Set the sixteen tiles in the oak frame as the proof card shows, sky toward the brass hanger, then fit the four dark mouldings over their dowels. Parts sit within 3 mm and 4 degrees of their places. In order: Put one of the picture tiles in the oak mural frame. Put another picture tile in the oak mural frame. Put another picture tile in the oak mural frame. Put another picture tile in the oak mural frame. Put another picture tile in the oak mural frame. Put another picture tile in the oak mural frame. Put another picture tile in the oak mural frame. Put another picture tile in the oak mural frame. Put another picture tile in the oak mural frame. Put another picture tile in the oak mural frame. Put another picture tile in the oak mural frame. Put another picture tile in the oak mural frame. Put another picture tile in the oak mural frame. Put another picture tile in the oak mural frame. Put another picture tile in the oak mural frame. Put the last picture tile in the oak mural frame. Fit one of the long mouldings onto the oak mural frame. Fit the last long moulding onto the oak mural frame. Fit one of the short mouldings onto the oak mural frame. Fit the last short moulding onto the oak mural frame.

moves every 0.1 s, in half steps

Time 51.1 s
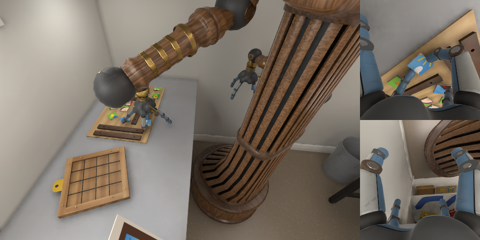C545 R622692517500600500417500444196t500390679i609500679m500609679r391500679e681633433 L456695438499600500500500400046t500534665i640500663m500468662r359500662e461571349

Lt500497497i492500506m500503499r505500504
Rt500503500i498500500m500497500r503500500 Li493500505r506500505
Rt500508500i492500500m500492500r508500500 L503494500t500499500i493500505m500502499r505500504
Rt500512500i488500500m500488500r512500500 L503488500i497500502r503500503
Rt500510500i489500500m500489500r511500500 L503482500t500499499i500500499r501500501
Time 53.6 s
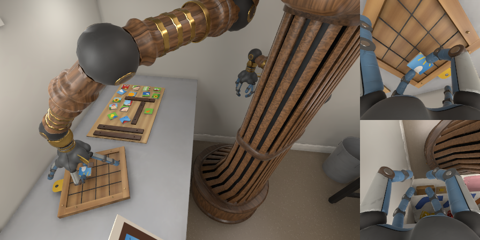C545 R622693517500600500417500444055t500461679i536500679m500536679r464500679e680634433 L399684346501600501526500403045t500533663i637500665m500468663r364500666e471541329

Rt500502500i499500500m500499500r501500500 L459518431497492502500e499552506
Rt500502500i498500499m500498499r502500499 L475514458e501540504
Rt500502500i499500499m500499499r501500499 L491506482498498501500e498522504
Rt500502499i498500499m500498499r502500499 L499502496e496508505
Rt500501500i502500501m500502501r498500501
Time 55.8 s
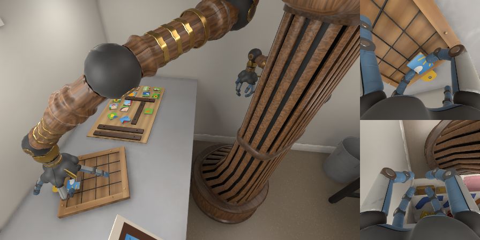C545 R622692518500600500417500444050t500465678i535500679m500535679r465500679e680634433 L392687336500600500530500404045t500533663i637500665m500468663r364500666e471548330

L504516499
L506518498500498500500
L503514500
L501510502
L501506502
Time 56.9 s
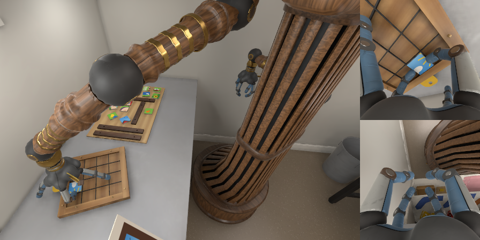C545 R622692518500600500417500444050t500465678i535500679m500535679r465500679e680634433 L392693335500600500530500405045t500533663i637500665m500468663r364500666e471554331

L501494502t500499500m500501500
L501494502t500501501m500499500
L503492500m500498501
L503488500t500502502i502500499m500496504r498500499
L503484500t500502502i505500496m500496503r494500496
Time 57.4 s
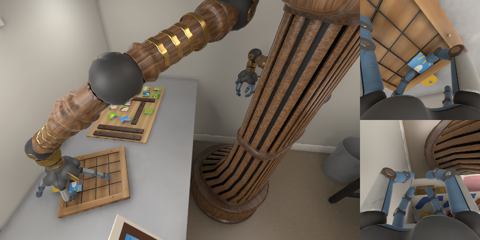C545 R622692518500600500417500444050t500465678i535500679m500535679r465500679e680634433 L392691335500600500530500405048t500534664i638500664m500466664r364500665e472552330

L500480500t500502502i506500495r493500494
L501476502i504500496r494500495e497482500
L503476508500504500500i505500496r496500496e496478501
L505474519500508500500i505500496r497500497e496478501
L508476547500518500500e492478503
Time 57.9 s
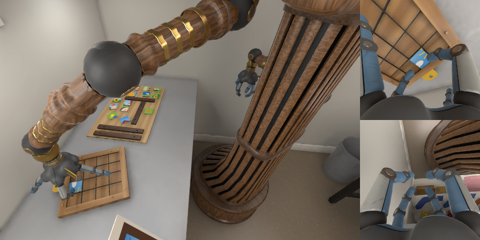C545 R622692518500600500417500444050t500465678i535500679m500535679r465500679e680634433 L393685337500600500527500404053t500536666i643500661m500464666r355500659e471546330

L513480576500528500500i503500497e487472510
L518484605500536500500e479470519
L521488625500542500500e469474529
L521494635502544499500e461480541
L522496637502544499500e459488545
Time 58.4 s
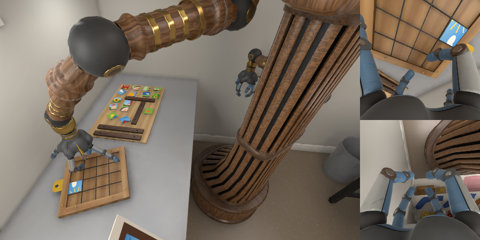C545 R622693518500600500417500444050t500465678i535500679m500535679r465500679e680633433 L397682367500600500492500400053t500536666i646500658m500464666r354500657e464537336

R500500500 L522496637500542500500e459492549
L525500637500542500500e459500552
L523496634502544499500e457502559
L524498636502544499500e454502568
Re498502501 L524498636500542500500e464524555
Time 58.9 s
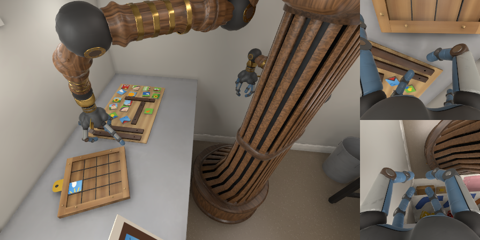C545 R621693518500600500417500444050t500465678i535500679m500535679r465500679e680634433 L403682405500600500451500413053t500536666i646500658m500464666r354500657e452536353

L524496636500542500500e472534549
L524496636500544500500e475546550
L524496636500544500500e472546562
L524498636503542500500e467530578
L522498637501542502500
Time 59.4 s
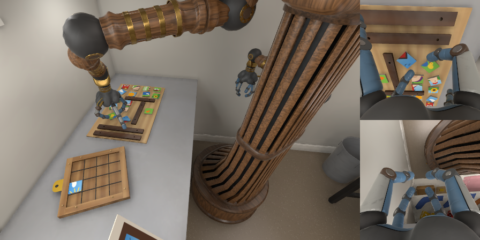C545 R621692518500600500417500444050t500465678i535500679m500535679r465500679e680634433 L409682444500600500420501441053t500536666i646500658m500464666r354500657e444545370

L524498636501544502500
L524496636501544502500e474518601
L524496633500542500500e477514611
L524498636500542500500e484516613
L524506633501542502500e493528609
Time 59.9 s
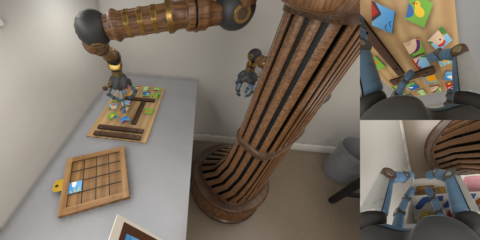C545 R621693518500600500417500444050t500465678i535500679m500535679r465500679e680634433 L415682482501600500402501479053t500536666i646500658m500464666r354500657e437550400

L523514628501542502500e500532608
L519520609501538502500e506534599
L516522586501532502500e510532581
L510516553503520500500e509522548
L508508524503510500500
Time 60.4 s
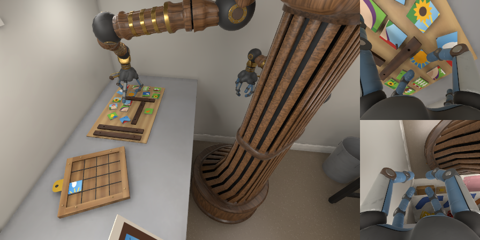C545 R621693518500600500417500444050t500465678i535500679m500535679r465500679e681634433 L420688509501600500401501512053t500536666i646500658m500464666r354500657e438558425

L502500506
hold
L502498499501500502500
hold
L502500499
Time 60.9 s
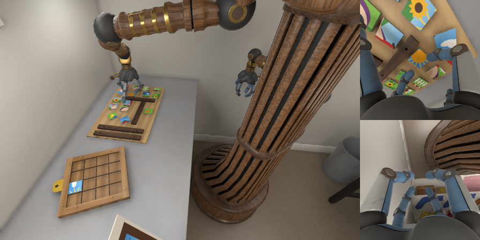C545 R621693518500600500417500444050t500465678i535500679m500535679r465500679e681633433 L420688510500600501401500514053t500536666i646500658m500464666r354500657e438559425

L500510497
L502522496
L503526498498500501500
L503522500t500498498m500503497
L503514500t500495497m500505497
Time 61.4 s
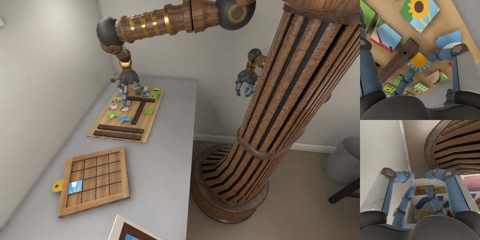C545 R621693518500600500417500444050t500465678i535500679m500535679r465500679e680633433 L420694510500600500401500514052t500535666i646500658m500464665r354500657e440563427

L504508499m500505498
Lm500504499
Lt500502501m500501499
Lt500501501i497500503m500504498r503500503
Li492500506r506500505
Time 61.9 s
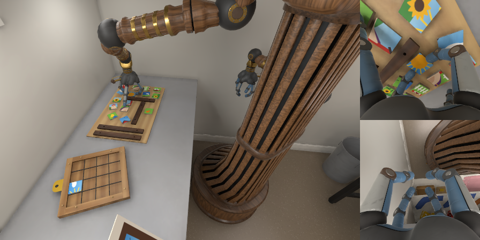C545 R621693518500600500417500444050t500465678i535500679m500535679r465500679e680633433 L420695510500600500401500514046t500533664i645500658m500468663r355500658e440564427

Lt500498499m500505498r508500506
Li492500506r508500506
Li492500506m500504499r507500505
L503494500t500499499i493500505m500503499r505500504
L503488500i492500505r505500504
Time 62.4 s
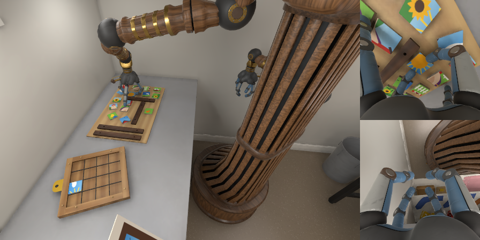C545 R621693518500600500417500444050t500465678i535500679m500535679r465500679e680633433 L420694510500600499401500514045t500533664i637500665m500469663r366500666e440564427

L503482500i494500504m500502499
L502474499t500498498i498500502r501500501
L502466493503494500500i501500500r499500499e491474489
L501460482500486500500t500499499i502500499r497500498
L496462455500472500500i502500499
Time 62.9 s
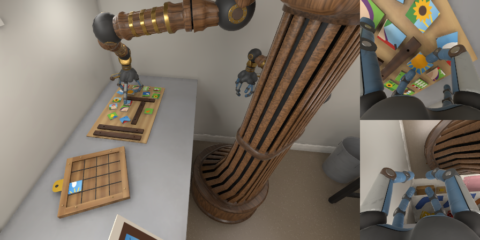C545 R621693518500600500417500444050t500465678i535500679m500535679r465500679e680634433 L420687508499600500400499509045t500533663i633500668m500469663r367500668e438558424

L493468425502454499500i502500498
L489478395502440499500r499500499e495476405
L486484374500432500500i501500499r499500499e499474400
L487492366499428498500i502500499e507482391
L487496366500428497500r499500499e514490391
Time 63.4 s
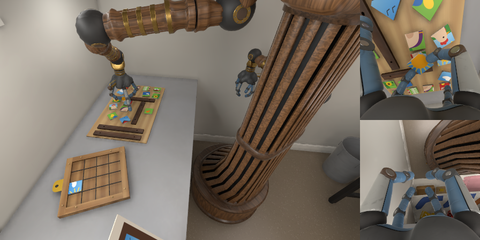C545 R621693518500600500417500444050t500465678i535500679m500535679r465500679e680634433 L416682478499600500412499452045t500533663i636500666m500469663r365500666e437550396

L486498367500430497500e521490393
L487500366499430498500e526490396
L484498365499430498500e533492396
L484498365500430500500e539494399
L486498364500430500500e544492403
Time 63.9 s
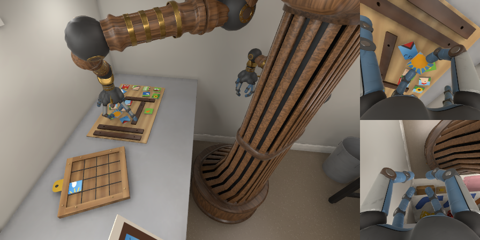C545 R621692518500600500417500444050t500465678i535500679m500535679r465500679e680634433 L411682441499600501463501407045t500533663i636500665m500469663r364500665e446547366

L487498366499430498500e546494412
L487498366499430498500e548494418
L487498366499430498500
L484498365498430501500
L484498365498430501500e554500433
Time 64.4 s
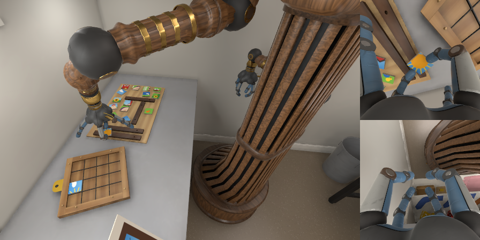C545 R621693518500600500417500444050t500465678i535500679m500535679r465500679e680634433 L407682403500600500532500405045t500533663i636500665m500469663r364500665e460546342

L487498366500430500500e554502438
Re501500502 L487498366500430500500e550502446
L487498366500430500500e536486462
Re500494500 L484496365498430501500e515464483
L486498367497430500500e502464496
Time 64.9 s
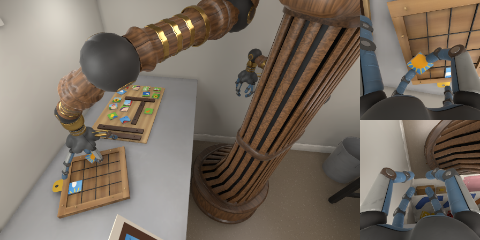C545 R622693518500600500417500444050t500465678i535500679m500535679r465500679e680634433 L402683365500600500585500448045t500533663i636500665m500469663r364500665e471542329

L483496367500430500500e502468499
Re500500500 L487506369500430500500e502494499
L485510370498432501500e503512498
L490518392498438501500e502530499
L491516413498448501500e500528503
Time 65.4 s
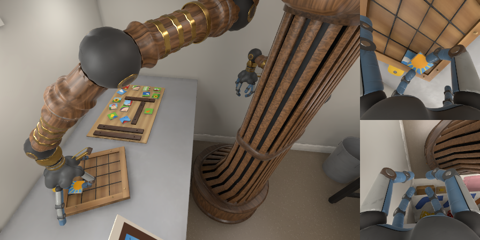C545 R621692518500600500417500444050t500465678i535500679m500535679r465500679e680634433 L398685329500600501599500513045t500533663i636500665m500469663r364500665e472541328

L496514450498466501500e498524504
L498506478498484501500e500514503
L501500494498494501500
hold
L501498502
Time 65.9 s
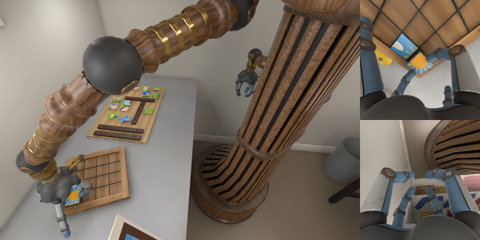C545 R622693518500600500417500444050t500465678i535500679m500535679r465500679e680634433 L397688322499600500595500530045t500533663i636500665m500469663r364500665e472544329

hold
hold
hold
L501498502499500498500
hold
hold
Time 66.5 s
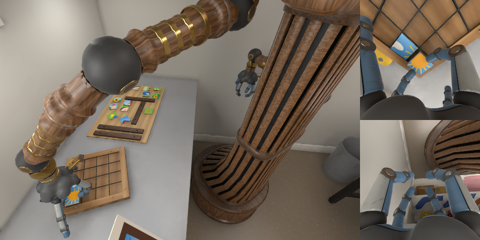C545 R621692518500600500417500444050t500465678i535500679m500535679r465500679e680634433 L397688322500600500595500530045t500533663i636500665m500469663r364500665e472545329

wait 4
L501504504
L498510507501500502500
L498514504
L500512500
L500508500500500500500
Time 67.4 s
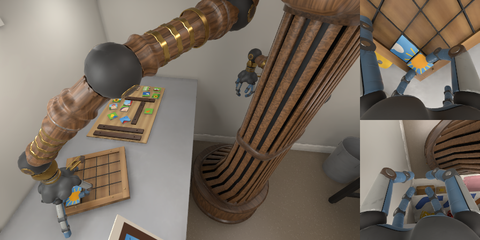C545 R621692518500600500417500444050t500465678i535500679m500535679r465500679e680634433 L396691322500600500595500530045t500533663i636500665m500469663r364500665e472548330

L501506502
L503506500
hold
L502500499
hold
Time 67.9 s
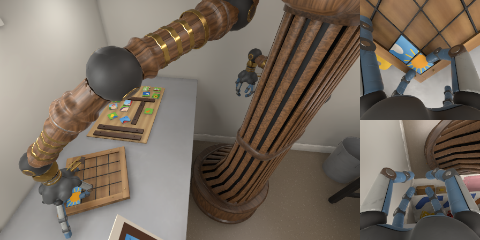C545 R622693518500600500417500444050t500465678i535500679m500535679r465500679e680634433 L396692322500600500595500530045t500534663i636500665m500469663r364500665e472550330

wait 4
L503498500
L502496499
L503496498
L505496496
L503498498
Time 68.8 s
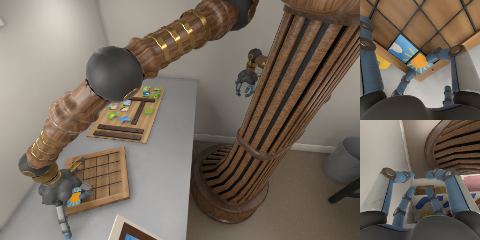C545 R621692518500600500417500444050t500465678i535500679m500535679r465500679e680634433 L396692321500600500595500530045t500534663i636500665m500469663r364500665e472550330

L502500499
hold
L501500502
hold
hold
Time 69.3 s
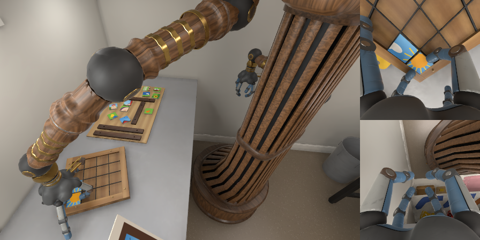C545 R621693518500600500417500444050t500465678i535500679m500535679r465500679e680634433 L396692321500600500595500530045t500534663i636500665m500469663r364500665e472550330

L501498502
L501496502
L502494503
L501496504
L500500503
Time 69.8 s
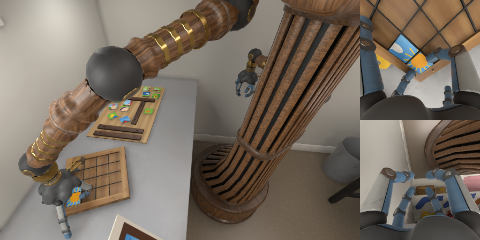C545 R621692518500600500417500444050t500465678i535500679m500535679r465500679e680634433 L396692322500600500595500530045t500534663i636500665m500469663r364500665e472549330

L501502502
hold
hold
hold
Lt500499500m500501500
L503498500t500499500m500500501
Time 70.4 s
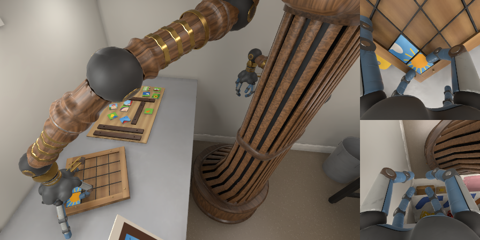C545 R621693518500600500417500444050t500465678i535500679m500535679r465500679e680634433 L396692322500600500595500530045t500534664i636500665m500469663r364500665e472550330

L503496500t500501501m500499500
L501492502m500498500
L501488502t500503503m500497500
L501484502t500501502i505500496m500495504r495500497e498490501
L503480500t500501501i507500494m500496503r493500495e496488501
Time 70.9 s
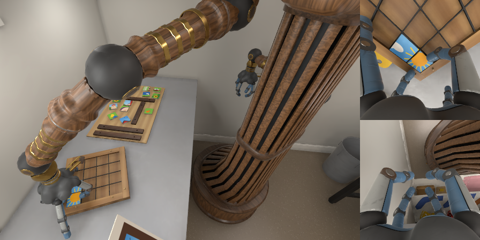C545 R621692518500600500417500444050t500465678i535500679m500535679r465500679e680634433 L396690322500600500595500530050t500536666i637500665m500466664r362500664e472548329

L502476503i507500494r493500494e499486498
L501474507i505500496r495500496e497484500
L501474517500502500500
L503476546500508500500i502500499r498500498
L502478572500512500500
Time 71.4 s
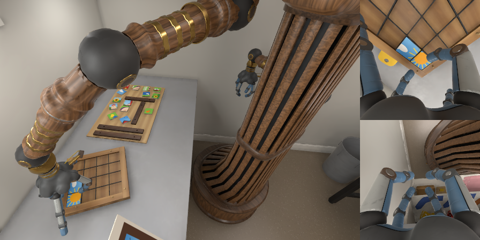C545 R621692518500600500417500444050t500465678i535500679m500535679r465500679e680634433 L396684327500600500596500527053t500536666i646500658m500464666r355500658e471540329

Re500502500 L503484599500514500500e471468528
L502490617500514500500i501500499e462466539
L503494629502516499500e459476545
L503496632502516499500e467492538
L503498629500516500500e467504538
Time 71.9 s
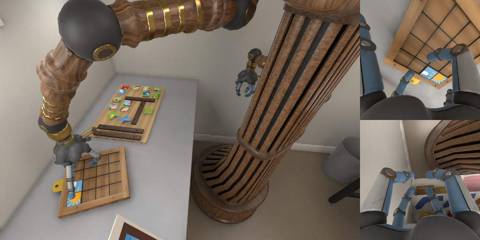C545 R621693518500600500417500444050t500465678i535500679m500535679r465500679e680634433 L396682359500600500599500513053t500536666i644500659m500464666r354500657e462532340

L505498628502516499500e473518531
L502496627502516499500e471514538
L505500628500516500500e473526536
L503498632500518500500e472530539
L503498629500516500500e475536540
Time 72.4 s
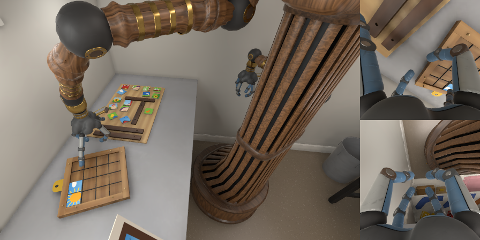C545 R621693518500600500417500444050t500465678i535500679m500535679r465500679e680634433 L397682395500600500600500497053t500536666i644500659m500464666r354500657e453536350

L503496629501516502500e471530548
L505498628501516502500e474540548
L503496629500516500500e475544552
L505496628502516499500e474544561
L503498629501516502500e476544564
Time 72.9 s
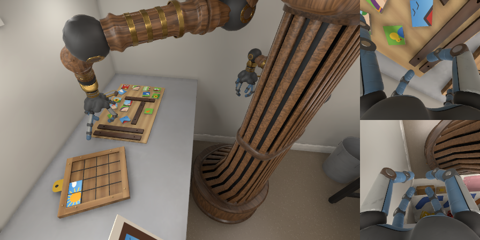C545 R621693518500600500417500444050t500465678i535500679m500535679r465500679e680634433 L397682431501600500598499481053t500536666i644500659m500464666r354500657e446546366

L502498627501516502500e473534576
L505498628500516500500e471524590
L503496629501516502500e473518596
L502496627501516502500e479518600
L504496626501516502500e484520601
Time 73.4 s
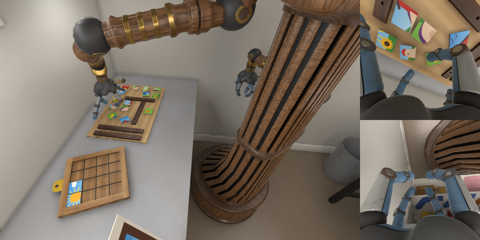C545 R621693518500600500417500444050t500465678i535500679m500535679r465500679e680634433 L397682467501600500594500466053t500536666i644500659m500464666r354500657e438553391

L505496628501516502500e489522607
L505498628501516502500e496524609
L505504628501516502500e502530617
L504516620501516502500e510536618
L502520604501516502500
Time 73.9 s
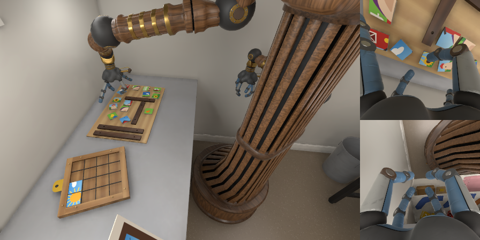C545 R621693518500600500417500444050t500465678i535500679m500535679r465500679e681634433 L398684503501600500587499452053t500536666i644500659m500464666r354500657e438561422

L504522580500512503500
L504516548501508504500
L502508522502504503500
L501502504
hold
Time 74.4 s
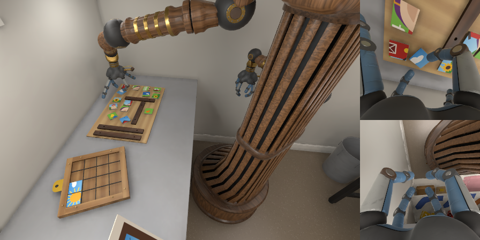C545 R621693518500600500417500444050t500465678i535500679m500535679r465500679e681633433 L398688516500600500584500446053t500536666i644500659m500464666r354500657e442567435

hold
hold
hold
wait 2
L503496498
hold
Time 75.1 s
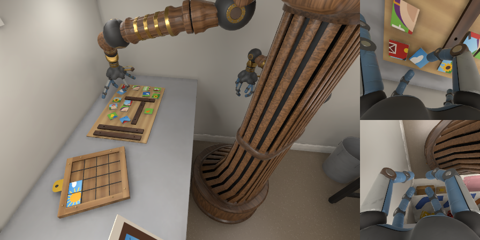C545 R621693518500600500417500444050t500465678i535500679m500535679r465500679e681633433 L398688516500600501584500446053t500536666i644500659m500464666r354500657e442566435

hold
hold
L505510496
L506524495
L506526498
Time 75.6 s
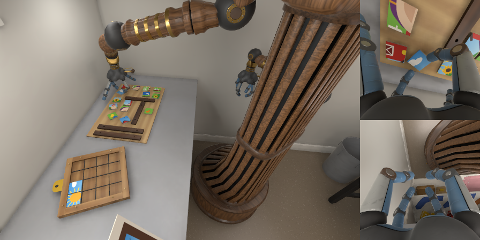C545 R621693518500600500417500444050t500465678i535500679m500535679r465500679e681634433 L399692515500600500584500446053t500536666i644500659m500464666r354500657e442568435

L503522500t500498498m500503497
L503514500t500495497m500505497
L503506500m500505498
L503502500m500504499
Lt500499500
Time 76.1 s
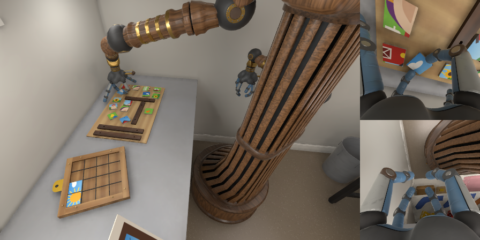C545 R621693518500600500417500444050t500465678i535500679m500535679r465500679e681633433 L399695515500600501584500446045t500532663i644500659m500468663r354500657e444571436

Lt500502501i500500499m500504498r502500502
Lt500501500i497500503m500505497r506500505
Lt500499500i495500504m500506497r508500506
Lt500498499i496500503m500505498r508500506
L503496498t500499499i496500503r507500505
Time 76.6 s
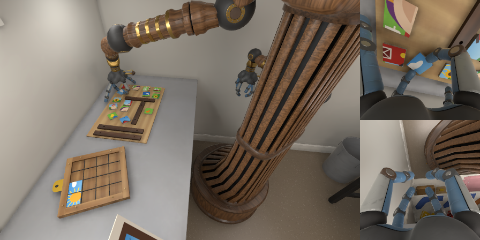C545 R621693518500600500417500444050t500465678i535500679m500535679r465500679e681634433 L399695515500600501584500446045t500533663i638500664m500469663r363500664e444572436

L503492498i495500504m500504498r505500504
L502488499t500499500r505500503e498490507
L503480500t500499500i498500501m500502499r503500503
L503472500i502500498r501500501
L502466493499498498500t500498498i502500498r499500500
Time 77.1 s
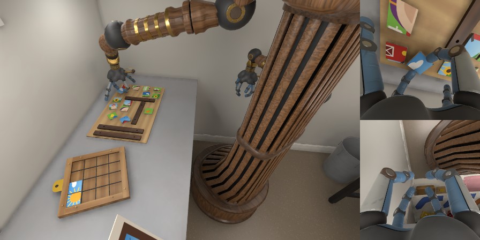C545 R621693518500600500417500444050t500465678i535500679m500535679r465500679e681633433 L399690515500600500584500446045t500534664i635500666m500470663r368500668e442568435

L503460480499492498500i499500500r498500499
L503462455500478500500t500499499i499500501r498500498
L504468426500464500500r499500499e481464426
L503476399500454500500i501500499r499500499e483464407
L503484379500450500500r498500499e488472396
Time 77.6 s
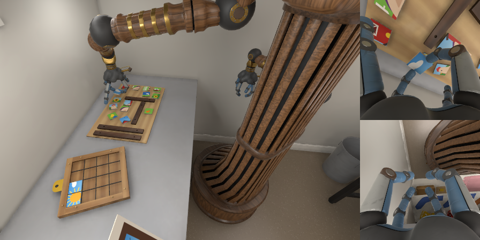C545 R621693518500600500417500444050t500465678i535500679m500535679r465500679e681633433 L399683496499600500597501474045t500534664i635500666m500469663r365500666e438559418

L503492369500448497500i501500499e495478392
R503500500 L503494369500448497500
L501496370499448498500
L500498369499446498500e516486399
L497498368500446500500e521484403
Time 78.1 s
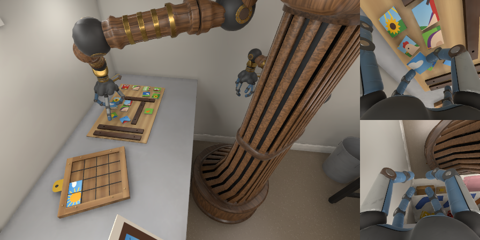C545 R621693518500600500417500444050t500465678i535500679m500535679r465500679e680634433 L399682459499600500597500526045t500534664i636500665m500469663r364500666e439552386

L498498370500448500500e525486408
L497498368499448498500e530490411
L495498370499448498500e536492412
L495498370499448498500e536492419
L495498370499448498500e542494420
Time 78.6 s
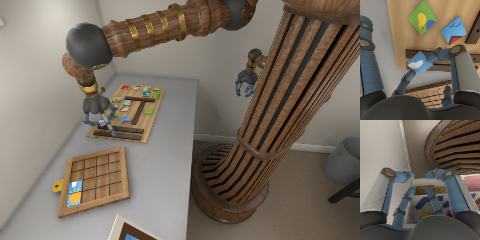C545 R621693518500600500417500444050t500465678i535500679m500535679r465500679e680634433 L397682423500600500571500570045t500534664i636500665m500469663r364500666e448549360

L491496371500448500500e541494428
L490496369500448500500e545494430
L491498371500450500500e542498440
L489498372498448501500i501500500r499500499
L488498370498448501500
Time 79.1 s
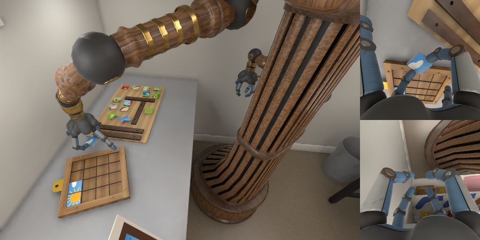C545 R621693518500600500417500444050t500465678i535500679m500535679r465500679e680633433 L393682386500600500527500596045t500534664i637500665m500469663r364500666e461547341

L488500370499448498500e540508457
L487504371500448500500t500498499i503500498e532514466
L486510377498448501500e529522472
L488516396498454501500e522528483
L490518419498462501500e512528493
